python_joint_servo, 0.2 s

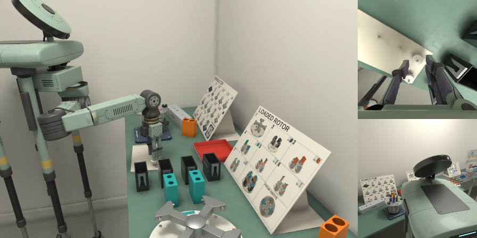R joints 77 96 -81 118 -80 95 -4, 628 -129 69, -1 0 -100, 71 -70 0, 40. Torso joints 617. Base. Camera 909 -1120 624, -15 92 -36, 99 15 -3
arm.servo_j([1.351, 1.681, -1.419, 2.061, -1.397, 1.655, -0.070])
arm.gripper.move(0.040)
torso.move(0.617)
base.move(0.000, 0.000, 0.000)

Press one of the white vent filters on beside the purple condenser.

arm.servo_j([1.354, 1.655, -1.465, 2.075, -1.442, 1.625, -0.067])
